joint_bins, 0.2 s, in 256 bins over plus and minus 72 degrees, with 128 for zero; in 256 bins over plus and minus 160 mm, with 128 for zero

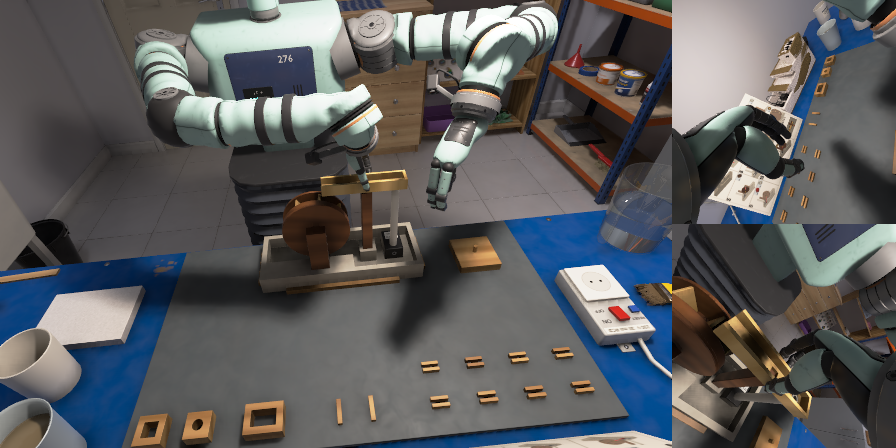R joints 97 5 -69 67 155 -104 -68, 337 174 241, 3 20 -98, -100 5 -2, 28, tips 12 20 107, 20 61 107, 2 61 106. L joints 67 86 -46 111 113 -71 28, 499 273 310, 0 0 -100, -82 57 0, 32, tips 12 -17 104, 18 -62 106, 4 -61 105. Torso joints 252. Base. Camera 933 106 650, -75 0 -66, 7 99 -7

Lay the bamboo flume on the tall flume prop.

128 128 128 128 128 128 128 42 128 128 128 128 128 128 128 128 128 128 128 128 128 128 128 128 103 128 128 128 128 128 128 128 128 128 128 128 128 128
